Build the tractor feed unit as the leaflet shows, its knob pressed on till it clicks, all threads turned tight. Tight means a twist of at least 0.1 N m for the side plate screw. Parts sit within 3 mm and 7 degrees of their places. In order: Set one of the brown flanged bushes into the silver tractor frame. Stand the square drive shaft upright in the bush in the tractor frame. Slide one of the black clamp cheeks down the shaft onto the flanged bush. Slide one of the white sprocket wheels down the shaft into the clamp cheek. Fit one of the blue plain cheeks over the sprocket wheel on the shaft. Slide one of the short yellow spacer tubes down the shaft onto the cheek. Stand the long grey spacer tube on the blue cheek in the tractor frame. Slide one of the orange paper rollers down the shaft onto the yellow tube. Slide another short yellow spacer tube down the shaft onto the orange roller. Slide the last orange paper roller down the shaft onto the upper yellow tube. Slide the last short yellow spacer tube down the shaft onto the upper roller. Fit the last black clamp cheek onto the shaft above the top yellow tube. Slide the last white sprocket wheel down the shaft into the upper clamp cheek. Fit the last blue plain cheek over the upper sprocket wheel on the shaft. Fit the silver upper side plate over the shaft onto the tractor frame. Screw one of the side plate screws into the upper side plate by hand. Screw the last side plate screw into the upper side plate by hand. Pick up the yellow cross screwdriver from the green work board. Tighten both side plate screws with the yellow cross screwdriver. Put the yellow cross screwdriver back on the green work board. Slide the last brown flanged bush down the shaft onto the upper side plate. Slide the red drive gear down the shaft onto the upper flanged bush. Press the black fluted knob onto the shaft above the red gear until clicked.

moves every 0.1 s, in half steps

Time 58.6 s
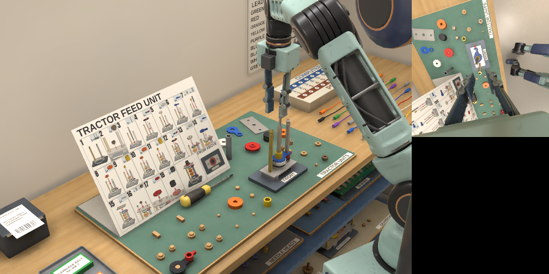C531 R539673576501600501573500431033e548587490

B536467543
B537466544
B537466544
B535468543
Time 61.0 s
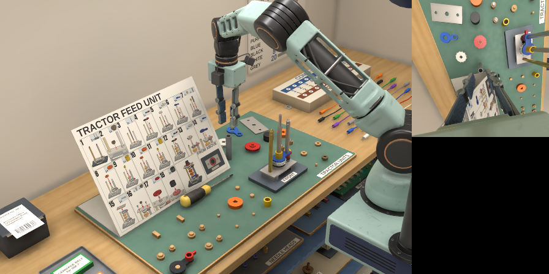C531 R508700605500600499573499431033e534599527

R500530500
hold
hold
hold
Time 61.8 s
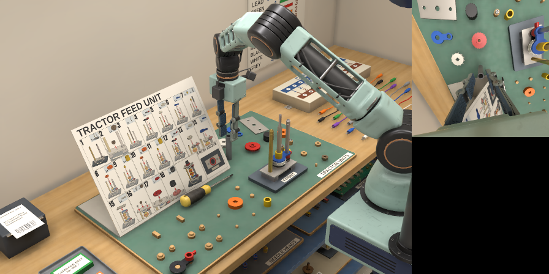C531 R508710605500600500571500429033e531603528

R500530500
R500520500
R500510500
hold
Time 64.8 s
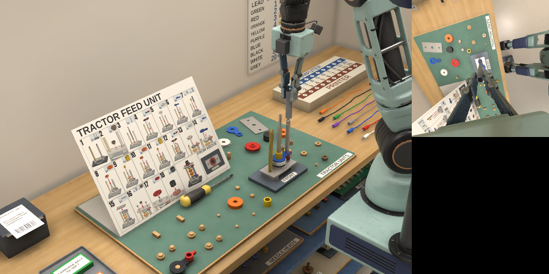C531 R550669587500600500571500429017e571570506

hold
R499508502
R502516501
R502514501
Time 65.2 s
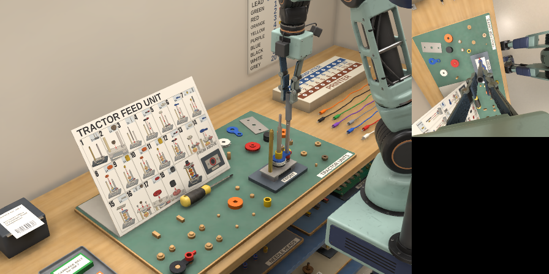C531 R551671587500600500571500429017e570570507

R500508500
R498506499
R500506500
R500506500
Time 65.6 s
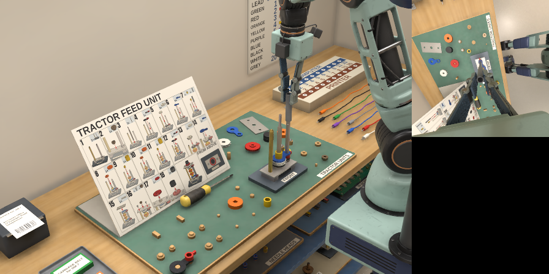C531 R551671587500600500571500429017e569570507

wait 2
R498504499
R498502499
R497502497
hold
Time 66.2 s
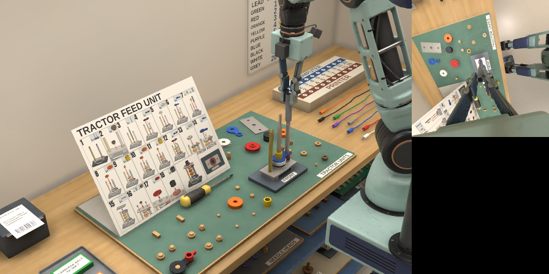C531 R550672587500600500571500429017e569570507

R500502500
R502502501
R502502501
hold
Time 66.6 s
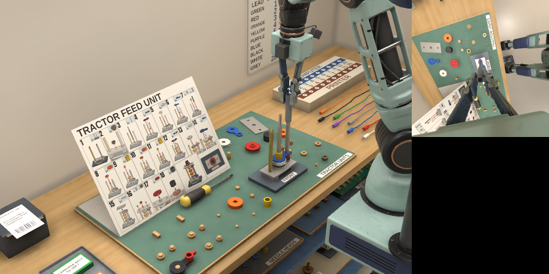C531 R550672587500600500571500429017e569571507

hold
R502510501502500501500
R503522500502500504500
R501534498
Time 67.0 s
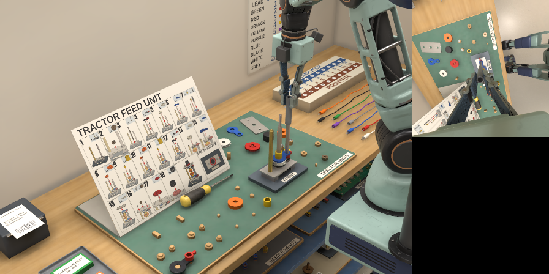C531 R551674587498600501571502429017e569570507

R500548500e474510509
R498572499e461518514
R499576502e460520519
R502568501e465518523
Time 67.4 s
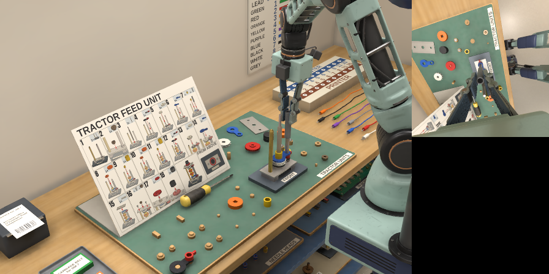C531 R551689587499600501571501429017e562574510

R502566501e469518524
R499552502e476514519
R499534502e485510514
R499514502e495504506
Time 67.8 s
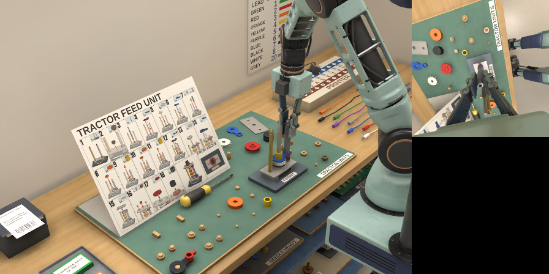C531 R551699587499600501571502429017e557577515

hold
hold
R499498502502500501513
hold
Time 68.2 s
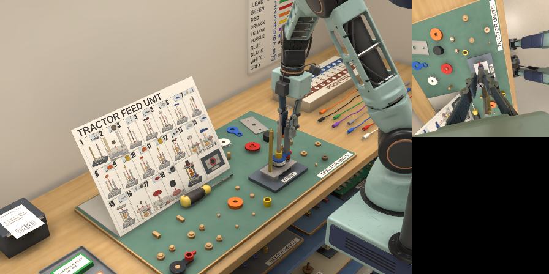C531 R550699587498600502571503429024e557577515

R500500500
hold
hold
hold
R501470498
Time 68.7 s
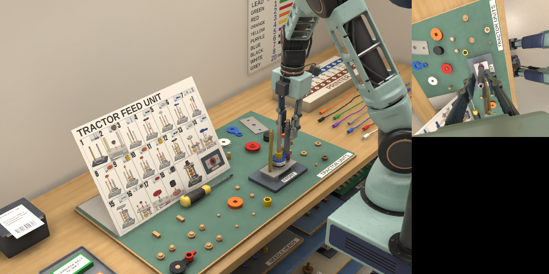C531 R551699587498600502571503429030e557577515

R500440500500500500526
R498434499
R494444495
R478476479498500499500
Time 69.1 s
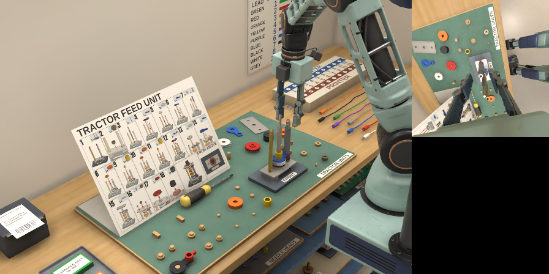C531 R550686587498600502571503429053e564573510

R459506459
R437534438e478504471
R428548428498500499500e468510467
R422558422
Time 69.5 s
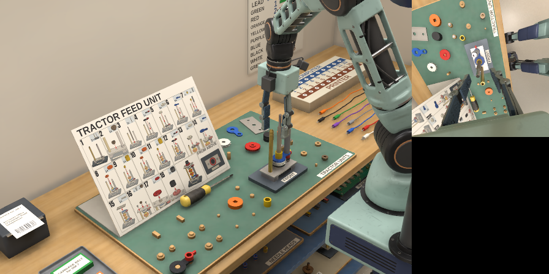C531 R538691575499600501571502429056e561573504

R422562422498500499500
R426564426
R426568426
R429572429500498500500
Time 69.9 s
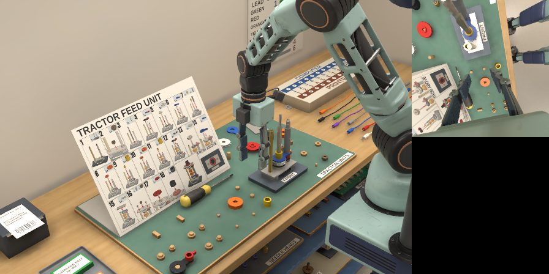C531 R521706558500600501571501429056e550579498

R438574437
R455566457499500502500
R472554474
R488530490499500502500
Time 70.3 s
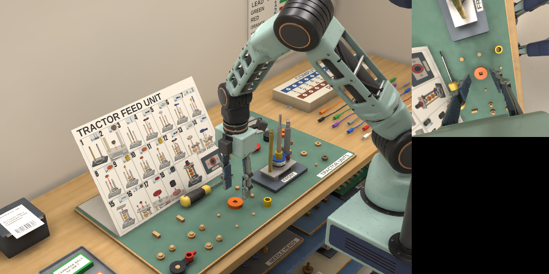C531 R511720548500600500571500430056e540586495

hold
hold
hold
R498516499
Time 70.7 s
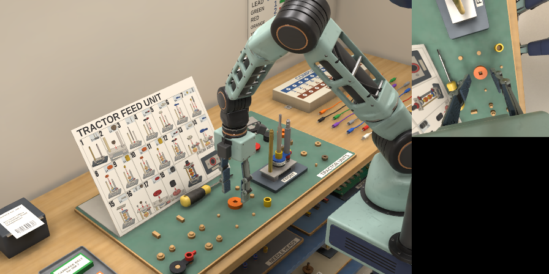C531 R510721547500600500571500430056e539587495

R498532499
R500534500
R498522499
R500510500
